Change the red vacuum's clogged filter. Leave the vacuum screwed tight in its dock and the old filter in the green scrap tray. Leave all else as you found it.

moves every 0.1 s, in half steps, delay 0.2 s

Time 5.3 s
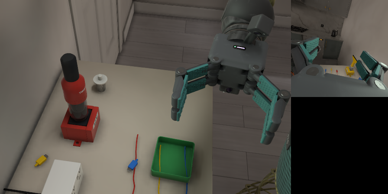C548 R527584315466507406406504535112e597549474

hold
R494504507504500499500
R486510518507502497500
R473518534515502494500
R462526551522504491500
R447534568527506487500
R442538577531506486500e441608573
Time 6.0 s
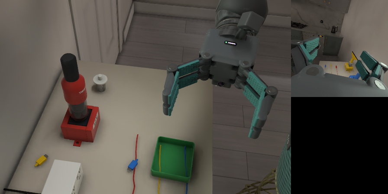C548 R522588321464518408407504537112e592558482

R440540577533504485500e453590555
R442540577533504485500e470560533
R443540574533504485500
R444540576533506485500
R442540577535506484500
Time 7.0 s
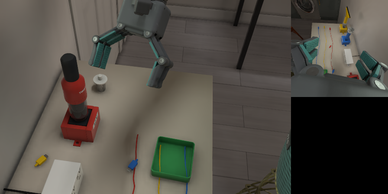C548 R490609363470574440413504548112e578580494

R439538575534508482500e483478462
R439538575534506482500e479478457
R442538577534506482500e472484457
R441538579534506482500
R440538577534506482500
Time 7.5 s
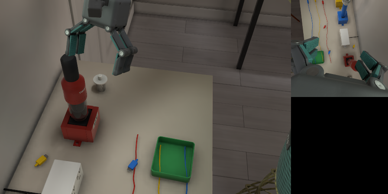C548 R474620384481592466416503554112e573578486

R439540575533508480500
R444536571529506482500
R450532565526506485500
R462524551523504489500
R474514532517502493500
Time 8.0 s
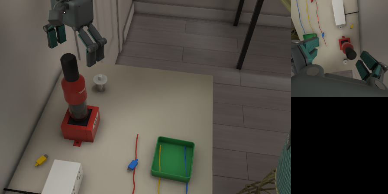C548 R459630404497600492419502559112e562579474

R484508515510502498500
R494502507
hold
hold
hold
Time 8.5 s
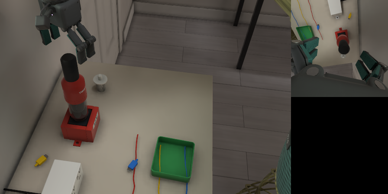C548 R455632409500600499420500560112e559579470

R499500498
hold
R499500498
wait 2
R500500500500504500500
R500498500502528499500
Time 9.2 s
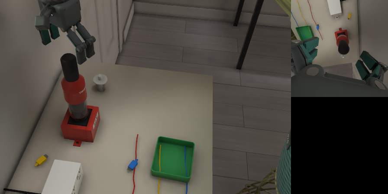C548 R455632409500600500420500560112e559579470

R499498498502556499500
R501498497500580500500
R501500497500592500500
R500500500502596499500
R499498498502598499500e514464469
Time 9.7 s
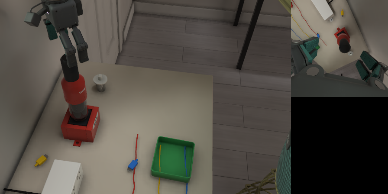C548 R455632409500600500464500593112e561574467

R501498497502598499500
R502498499502598499500
R500500500502596499500
R500500500502598499500
R501500497503598501500
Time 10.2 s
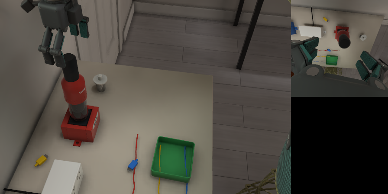C548 R455632409501600500552500586112e564566458

R501500497502598499500e515466457
R500498500500598500500
R500500500502596499500
R500500500502584499500e504494488
R499500498502570499494e495514519
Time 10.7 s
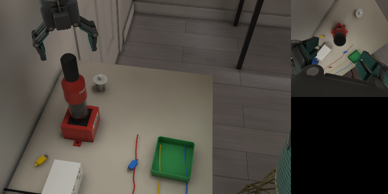C548 R455632409500600500599500511112e567558448

R498506505500544500500e492520529
R495512510500524500485e492518523
R494520511500518500500e488522524
R490526513500522500484e487524527
R491536514500526500500e488520518
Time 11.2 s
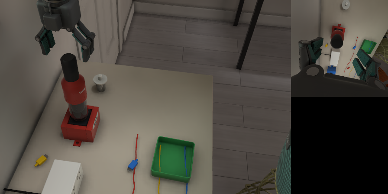C548 R454634410500600500596500471094e566562453

R494540513502530499485e491512504
R498542505502532499500
R498542501500532500492
R500540500500528500500
R500534500500524500497
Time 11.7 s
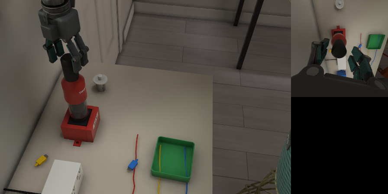C548 R452645413500600500584500446061e563565454

R500522500500518500500
R500512500500510500500
R502506499500504500500
R502502499
hold
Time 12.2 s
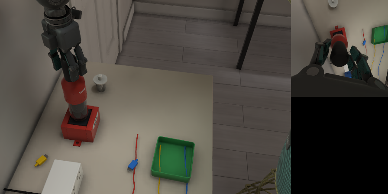C548 R452651413500600500575500434058e562566453

R500500500500500500460
R500500500500500500460
R500500500500500500460
R500500500500500500460
R500500500500500500490
R502500499500500500490
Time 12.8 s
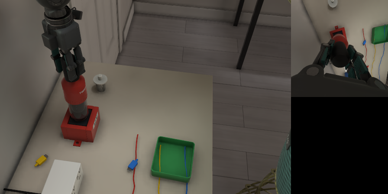C548 R452651413500600500575500434040e562566453

R502500499501494502490
R501500497501468502500
R500500500500438500500
R498498501500410500500
R500498500498394501500
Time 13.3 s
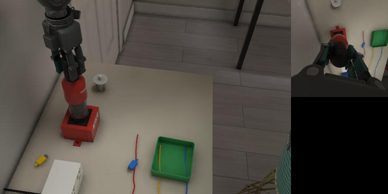C548 R452651413500600500588500452040e562567456

R500498500496388501500
R500498500496388501500
R500498500496390501500
R499498498496390501500
R499498498496388500500
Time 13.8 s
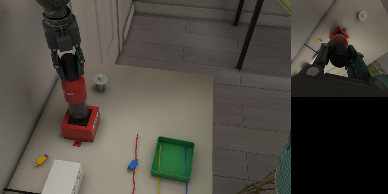C548 R452651413500600501587499549040e559577466

R500498500496388500500
R502498499496390500500
R502498499496390500500
R501498497495390498500
R501498497495390498500
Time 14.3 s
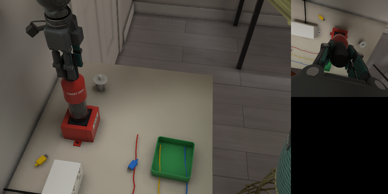C548 R452651413499600502502498600040e556586474

R502498499495390498500
R502498499494394496500
R502498499496394495500
R501498497498394494500
R502498499498394494500
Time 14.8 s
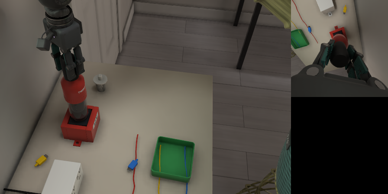C548 R452650413498600501417498555040e554595479

R502498499498394494500
R503498501499394496500
R502498499499396496500
R502498499499394496500
R502498499500394496500
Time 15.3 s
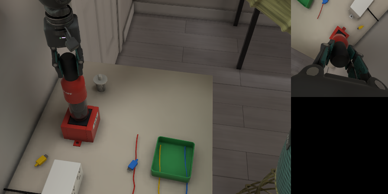C548 R452650413498600500408498461040e552603482

R502498499500394496500
R502498499501394497500
R502498499501396497500
R502498499502394499500
R500498500502400499500
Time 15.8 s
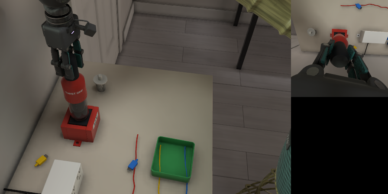C548 R452650413499600499481499402040e550609483

R500498500502416499500
R500498500502438499500
R502498499503468501500
hold
hold
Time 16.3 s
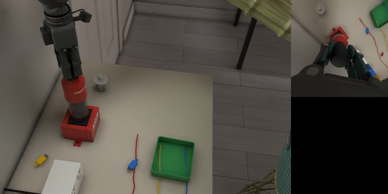C548 R452650413500600499545499411040e549612483

hold
R500498500503500501514
hold
R500498500
R499500498502500499500
R500500500502512499500
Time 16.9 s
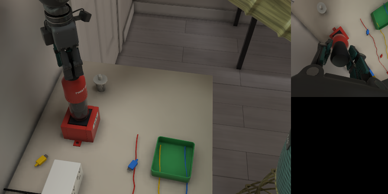C548 R452650413500600499545500411054e549612483

R500500500500542500500
R502498499500570500500e507476497
R501498497502592499500
R499498498502602499500
R500500500500606500500
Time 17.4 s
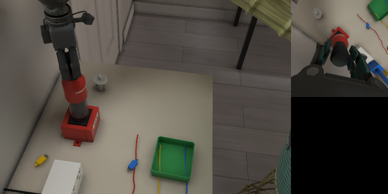C548 R452650413500600500510500400054e550608482

R501500502500606500500
R500500500502606499500
R499498498502606499500
R501500497500606500500
R501498502500606500500
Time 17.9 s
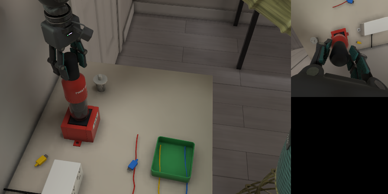C548 R452650413500600500423500437054e552601480

R500500500502606499500
R499498498502606499500
R501500497502606499500
R502498499502606499500
R502500499503606501500
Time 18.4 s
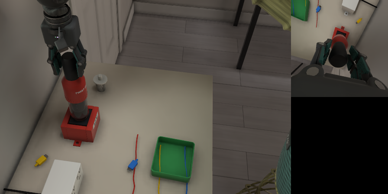C548 R452650413500600500405500530054e554594477

R499500498501604502500
R500498500500606500500
R500498500502610499500
R501500497502612499500e511458474
R501500497502612499500
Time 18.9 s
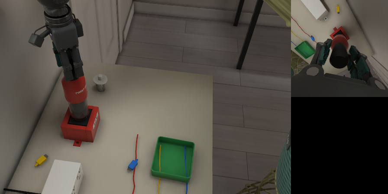C548 R452650413500600500472500596054e557586473

R502498499502610499500
R500498500502610499500
R499500498502612499500
R501500497502612499500
R500498500503612501500
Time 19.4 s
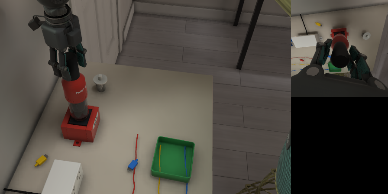C548 R452650413501600500569500573054e559575465

R500500500503610501500
R499498498502598499500
R501500497500582500500
R500500500500552500500
R501498502500522500500
